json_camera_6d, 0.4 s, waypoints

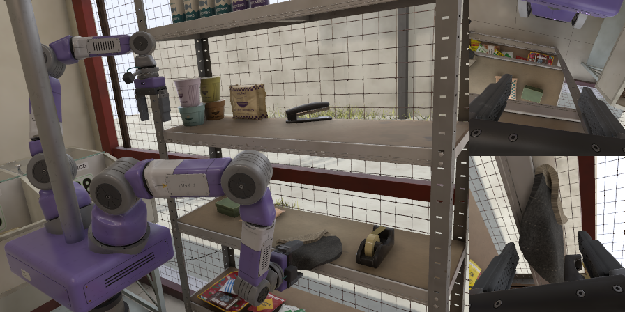R 181 299 1107, 62 -10 77, 0 -99 -13, 84. L -248 -122 1200, 11 96 26, -78 -8 62, 94. Camera 1345, -11 -96 -26
{"right": {"position": [0.181, 0.299, 1.107], "rotation": [-0.781, -0.078, 0.619, -0.002, -0.992, -0.127], "gripper": 0.084}, "left": {"position": [-0.248, -0.122, 1.200], "rotation": [-0.620, 0.270, -0.737, -0.777, -0.081, 0.624], "gripper": 0.094}}

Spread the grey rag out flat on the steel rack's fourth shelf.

{"right": {"position": [0.181, 0.299, 1.107], "rotation": [-0.781, -0.078, 0.620, -0.002, -0.992, -0.127], "gripper": 0.022}, "left": {"position": [-0.248, -0.122, 1.200], "rotation": [-0.620, 0.270, -0.737, -0.777, -0.081, 0.624], "gripper": 0.094}}
